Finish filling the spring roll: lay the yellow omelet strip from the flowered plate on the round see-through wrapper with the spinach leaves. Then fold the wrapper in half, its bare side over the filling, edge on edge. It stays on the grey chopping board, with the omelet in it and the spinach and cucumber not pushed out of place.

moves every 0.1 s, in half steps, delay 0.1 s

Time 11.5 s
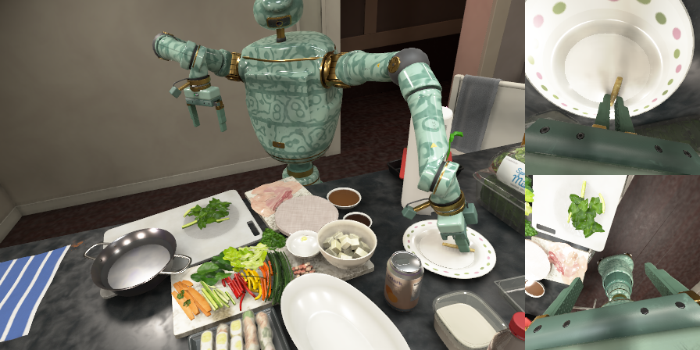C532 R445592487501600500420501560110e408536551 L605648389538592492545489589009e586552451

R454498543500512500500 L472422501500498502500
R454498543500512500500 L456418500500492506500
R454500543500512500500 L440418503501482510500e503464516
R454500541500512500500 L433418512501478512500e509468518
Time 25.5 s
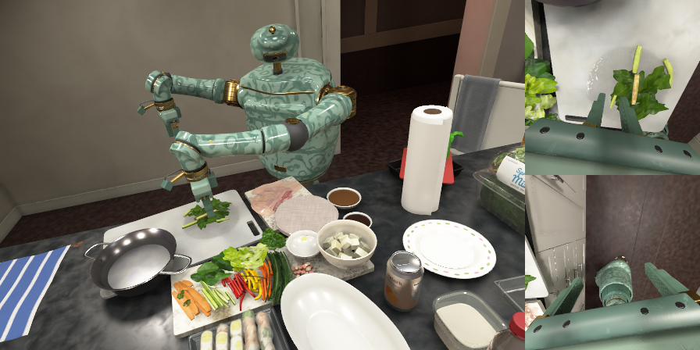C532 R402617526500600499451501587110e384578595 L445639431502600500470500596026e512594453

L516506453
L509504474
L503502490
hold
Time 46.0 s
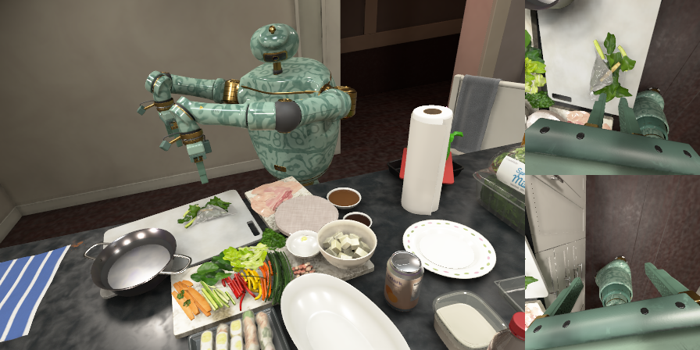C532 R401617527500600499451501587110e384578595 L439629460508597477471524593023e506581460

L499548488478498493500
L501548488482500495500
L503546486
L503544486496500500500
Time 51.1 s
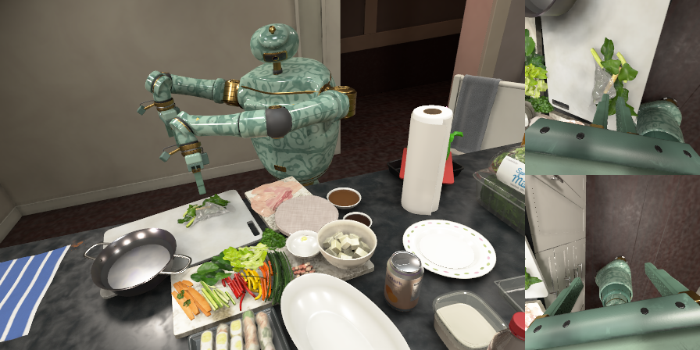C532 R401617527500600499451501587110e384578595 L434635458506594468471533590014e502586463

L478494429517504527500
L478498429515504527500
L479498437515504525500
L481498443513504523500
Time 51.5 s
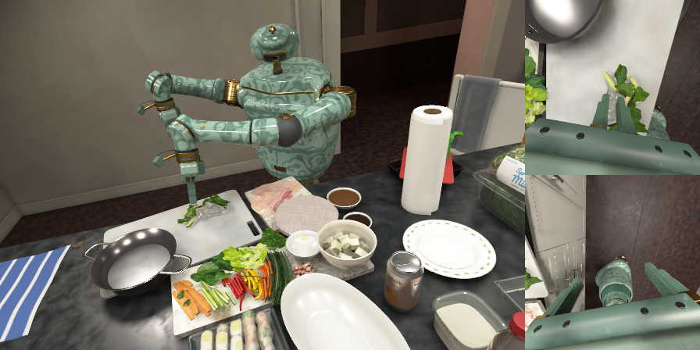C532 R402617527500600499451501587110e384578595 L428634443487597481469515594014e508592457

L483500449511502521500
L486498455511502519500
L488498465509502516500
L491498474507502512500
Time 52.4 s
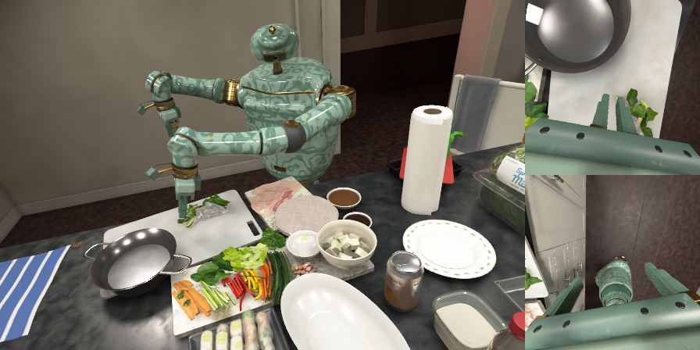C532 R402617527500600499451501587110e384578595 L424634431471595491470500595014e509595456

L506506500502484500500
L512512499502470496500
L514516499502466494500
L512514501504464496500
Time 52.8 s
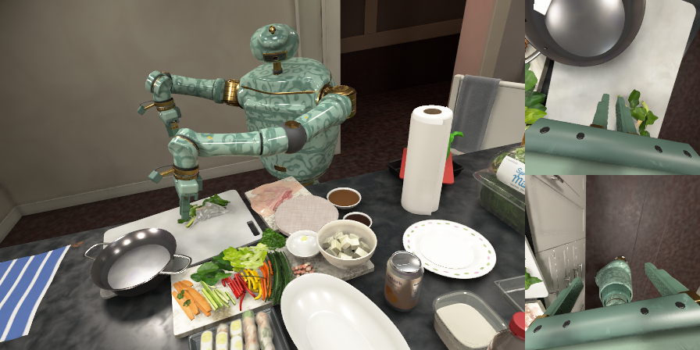C532 R402617527500600499451501587110e384578595 L426636431475596487454500589014e509595456

L514516499504462496500
L516516497504462494500
L514516499504464494500
L510516501504466494500
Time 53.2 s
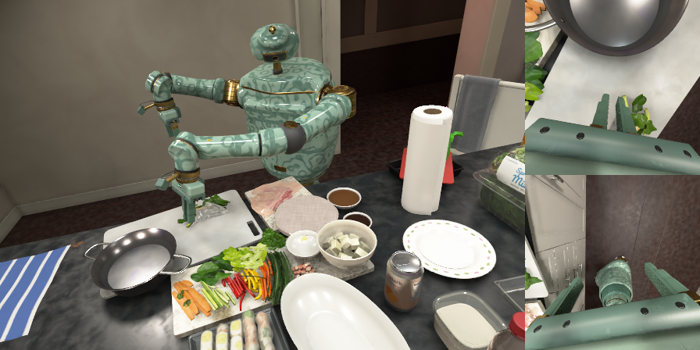C532 R402617527500600499451501587110e384578595 L429640431483597484430499572014e508596456

L510522501502474496500
L508530502502482498500
L504532502
L500526502500498500500
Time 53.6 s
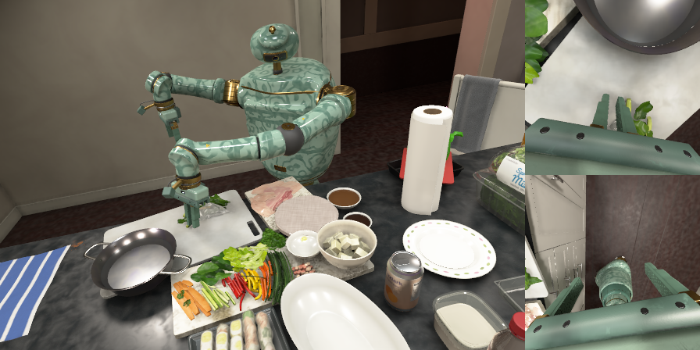C532 R402617527500600499451501587110e384578595 L430646431487598484421500561014e508598457

L496516506
L490504509
L489498511
L487498511
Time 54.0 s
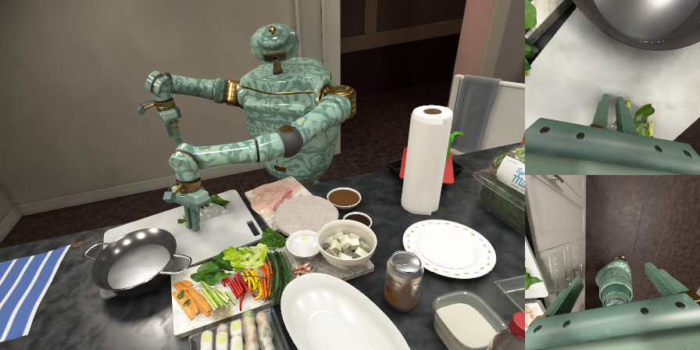C532 R402617527500600499451501587110e384578595 L428648432487598484421500561014e506599458

L489498511
L489498511
L490498509
L492498506
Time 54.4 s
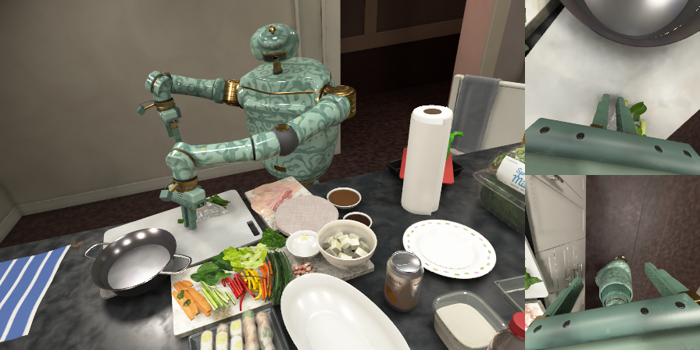C532 R401617527500600499451501587110e384578595 L426648434487598484421500561014e503599461

L494498504
hold
L506492500
L510484497
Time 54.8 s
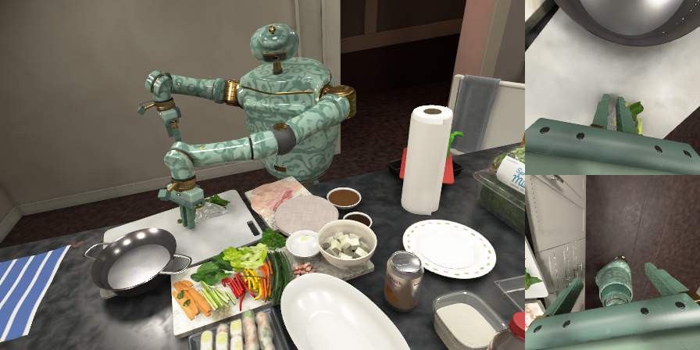C532 R401617527500600499451501587110e384578595 L425648435487598484421500561014e503599461

L512476497
L510468503
L510466505
L508466506
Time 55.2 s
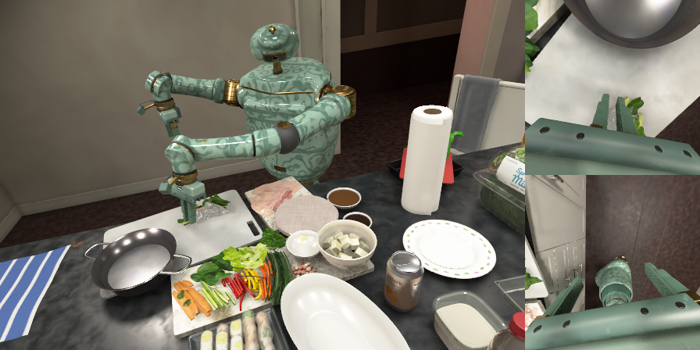C532 R401617527500600499451501587110e384578595 L427642435487598484421500561014e505596459

L506470504
L506476504
hold
hold
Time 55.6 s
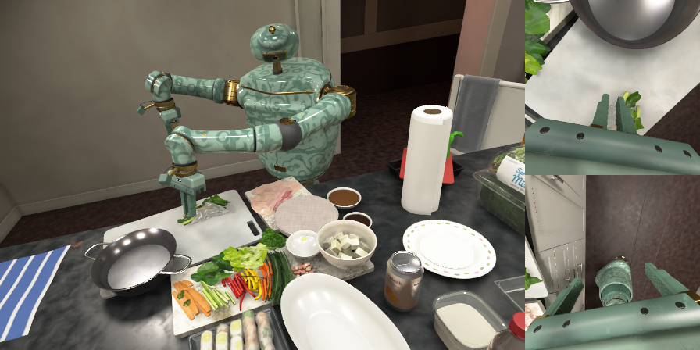C532 R402617527500600499451501587110e384578595 L429637435487598484421500561014e506594458

hold
L513496509502508498500
L525492517504518494500
L535490524506524492500
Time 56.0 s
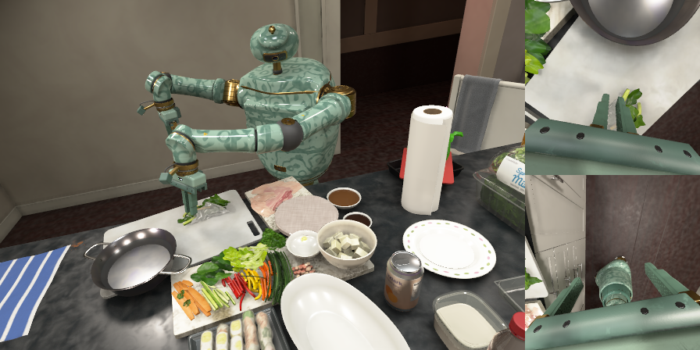C532 R401617527500600499451501587110e384578595 L431636437488598486425501566014e509594456

L542490530506530492500e537492474
L548492531508534492500
L550494533509534489500
L550502535509534489500
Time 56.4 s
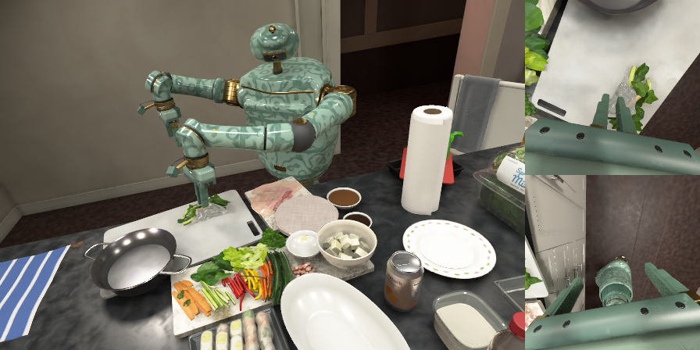C532 R402617527500600499451501587110e384578595 L440635443491599491440502580014e515593452

L550506533507534490500
L550514531507534490500
L546520530507532490500
L539530526506522494500
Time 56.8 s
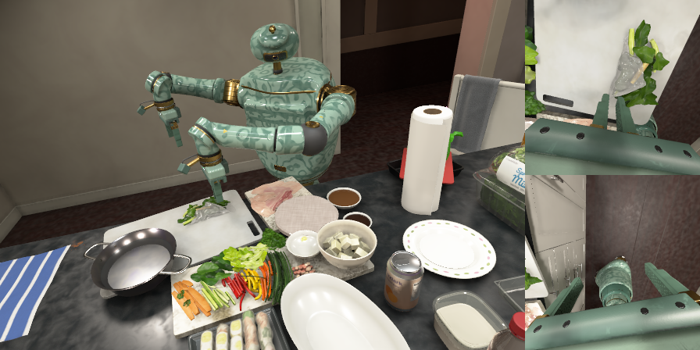C532 R402617527500600499451501587110e384578595 L452638450498600498465501594014e524595446

L533538522504512496500
L523540515
L513538509
L506532504
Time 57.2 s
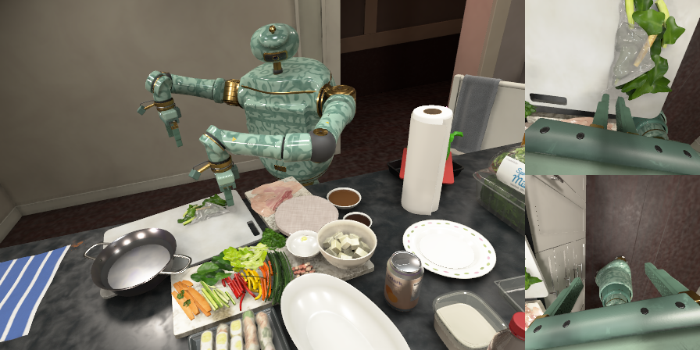C532 R402617527500600499451501587110e384578595 L457646454500600500470500595014e529600445

L502524502
L500512500
hold
hold
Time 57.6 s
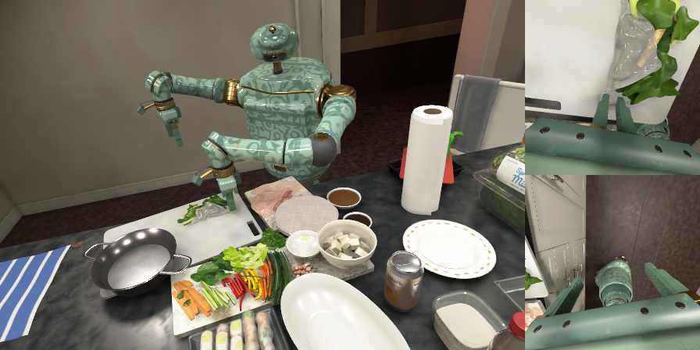C532 R402617527500600499451501587110e384578595 L457649454500600500470500595014e529602445

hold
hold
L504502496
L506502492
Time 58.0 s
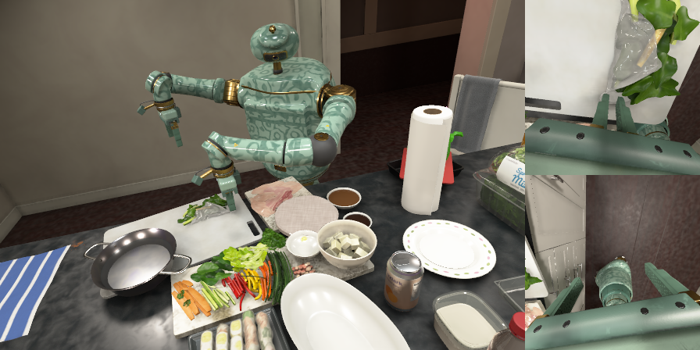C532 R402617527500600499451501587110e384578595 L457649454500600500470500595014e529602445

L505502490
L507502488
L507502488
L505502490
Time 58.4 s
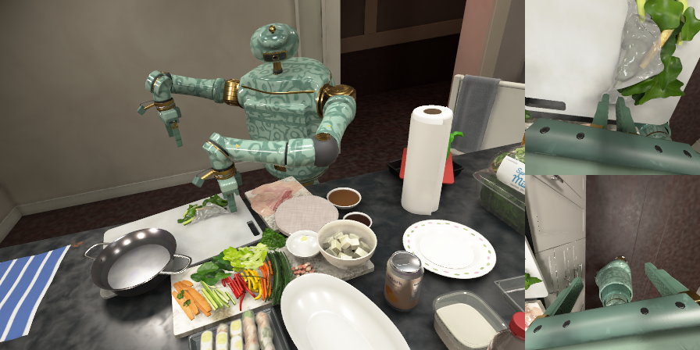C532 R402617527500600499451501587110e384578595 L458649451500600500470500595014e530603444

L504502494
L504500498
L502490498
L502478500
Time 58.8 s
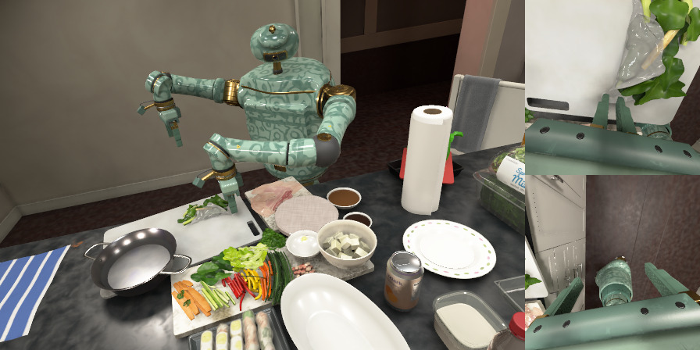C532 R401617527500600499451501587110e384578595 L459649450500600500470500595014e531602444

L502464502
L502454504
L506448506e502470498
L508444508e506468498
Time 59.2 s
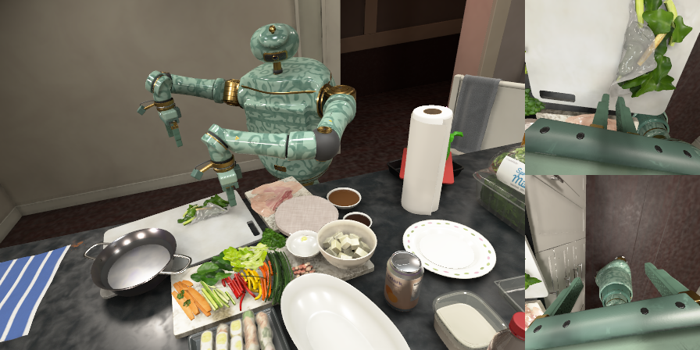C532 R402617527500600499451501587110e384578595 L459640451500600500470500595014e531596444

L510442507e506462500
L511444509
L509452510
L508460508
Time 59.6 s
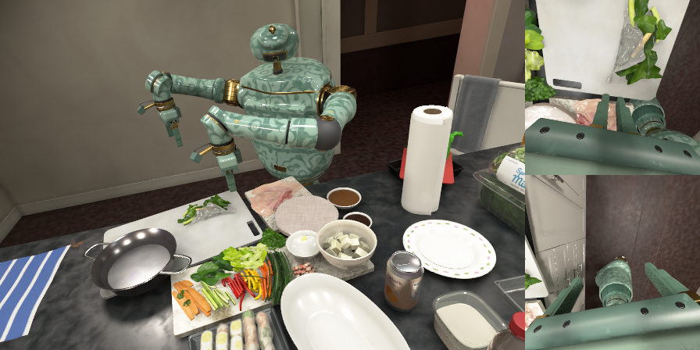C532 R402617527500600499451501587110e384578595 L461629453500600500470500595014e532590444

L506464504
L506470504
L504482504
hold
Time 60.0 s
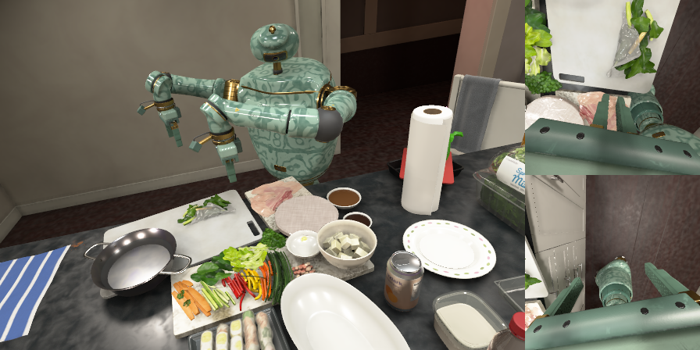C532 R402617527500600499451501587110e384578595 L463622453500600500470500595014e533583444

hold
hold
L490502503502490504500
L480506503504482508500
L474510501506476508500
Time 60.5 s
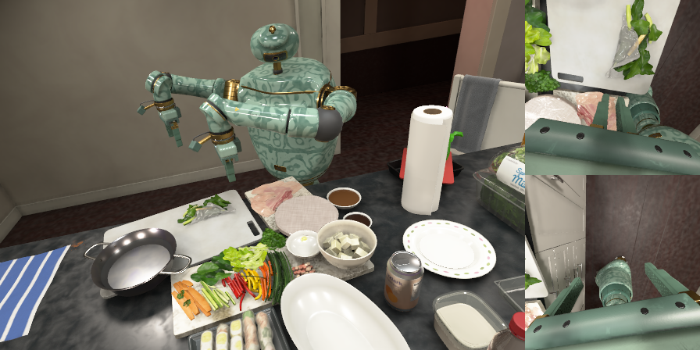C532 R402617527500600499451501587110e384578595 L460623454498600502464498593014e532584444

L468510502509470510500
L466510504509468512500
L464512504509468512500
L464512502509468510500
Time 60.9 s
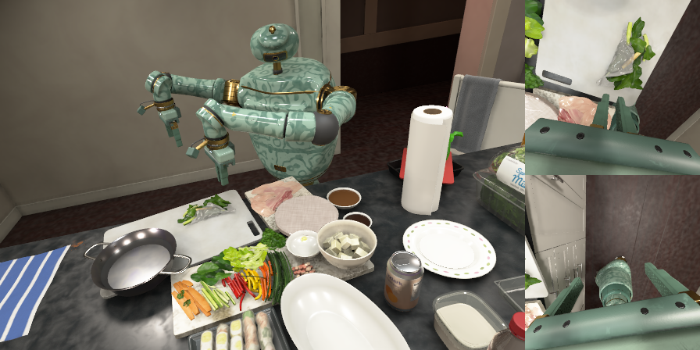C532 R402617527500600499451501587110e384578595 L453625454489599507443488582014e530586445

L464512502509466510500e488520503
L466510502507466512500
L466510502507468512500
L466510502509468512500
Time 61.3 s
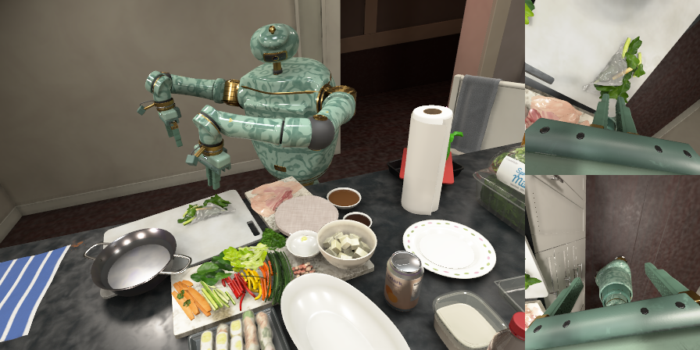C532 R402617527500600499451501587110e384578595 L445628454480597509426478564014e527590445

L464512502509466512500
L464512502509466510500
L464510502507468510500
L466510502507468512500
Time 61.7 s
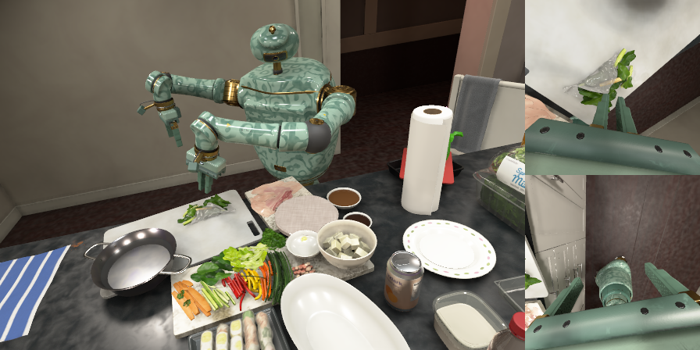C532 R402617527500600499451501587110e384578595 L437631455470595509415469542014e525592446

L466510500509468512500
L466512500509468512500
L466516500507468510500
L468524502504478508500
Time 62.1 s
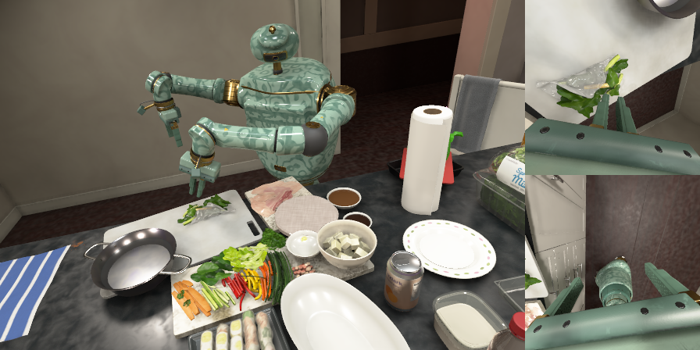C532 R402617527500600499451501587110e384578595 L429634455460592507410460518014e522595447

L472534502502488504500
L482538499500496502500
L492536500
L500530500
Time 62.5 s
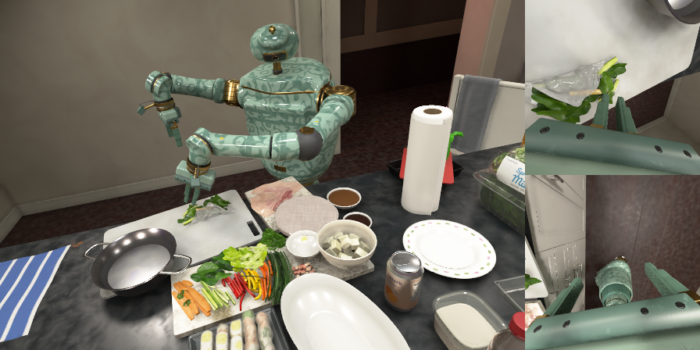C532 R401617527500600499451501587110e384578595 L424642455458591506410458512014e520600449

L502522500
L502512502
L500502502
hold
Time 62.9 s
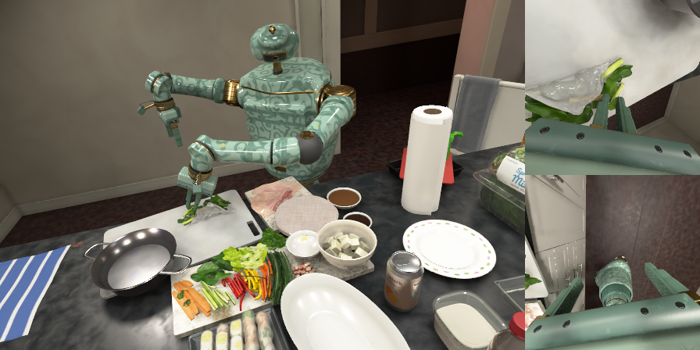C532 R401617527500600499451501587110e384578595 L424645455458591506410458513014e520602449

hold
hold
L500500500
L500502500
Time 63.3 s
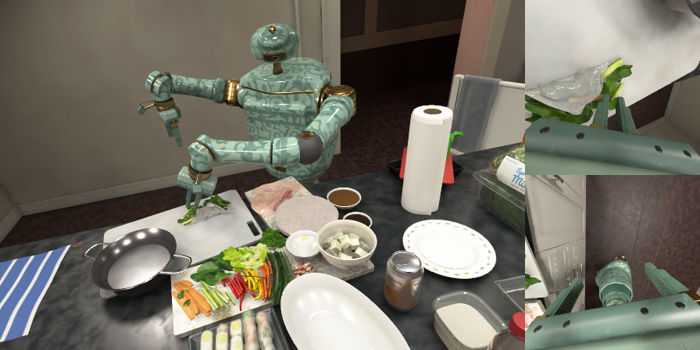C532 R402617527500600499451501587110e384578595 L424645455458591506410458513014e520602449

hold
hold
hold
hold
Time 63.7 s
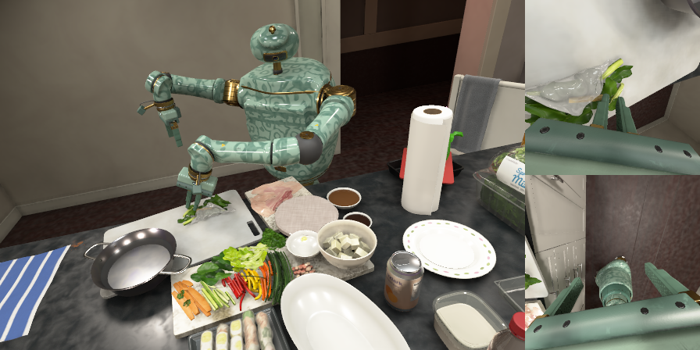C532 R402617527500600499451501587110e384578595 L424645455458591506410458513014e520602449

L506498500
L512498499
L514498499
L514500499
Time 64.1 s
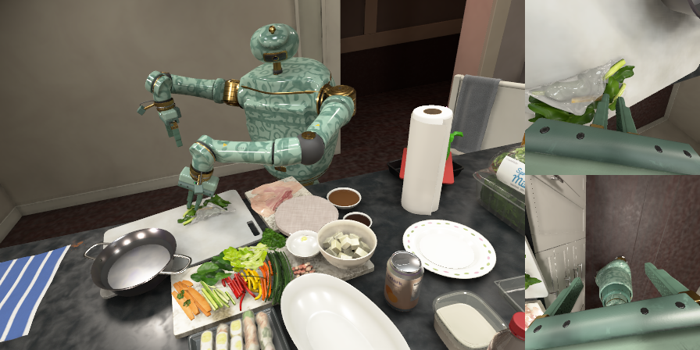C532 R402617527500600499451501587110e384578595 L426645455458591506410458513014e522602448

L514500499
L512500499
hold
L502496502
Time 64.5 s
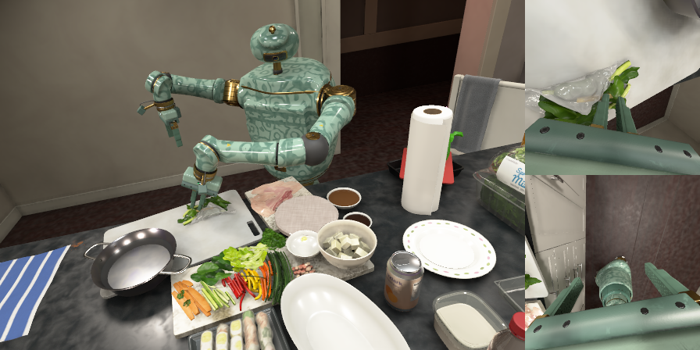C532 R402617527500600499451501587110e384578595 L428645454458591506410458513014e524602447

L500486502
L500476500
L502464500
L504454502
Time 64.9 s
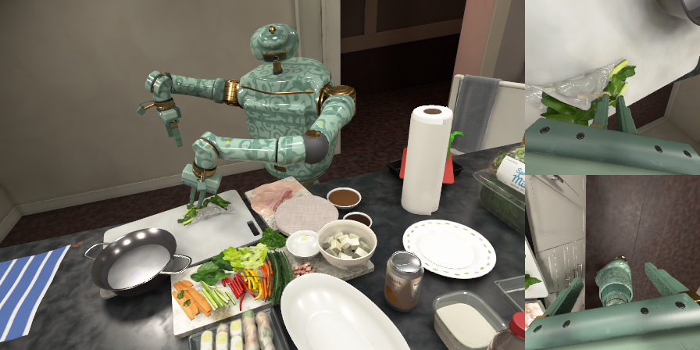C532 R402617527500600499451501587110e384578595 L428641454458591506410458513014e524599447

L512448499
L518444499
L520442497
L520446497
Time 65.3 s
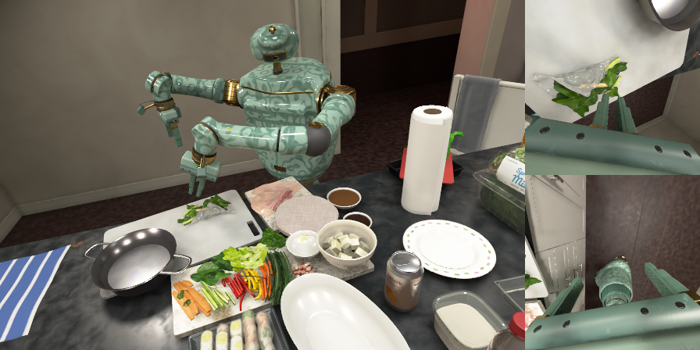C532 R402617527500600499451501587110e384578595 L432629454458591506410458513014e526593446

L518452499
L514458499
L514464499
L512472499
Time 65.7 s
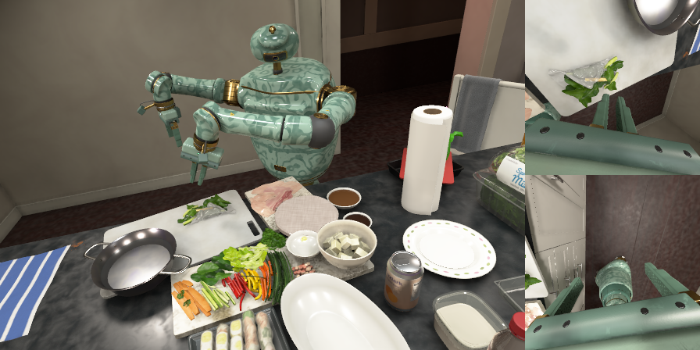C532 R401617527500600499451501587110e384578595 L435620453458591506410458513014e528587445

L506484500
hold
hold
hold
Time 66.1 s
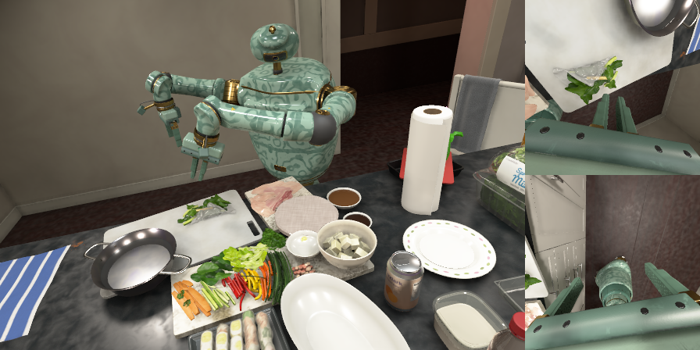C532 R401617527500600499451501587110e384578595 L436618453458591506410458513014e529586445

L512490503500500500540
L522480505500500500540
L532472506500500502540
L536470508502500502517
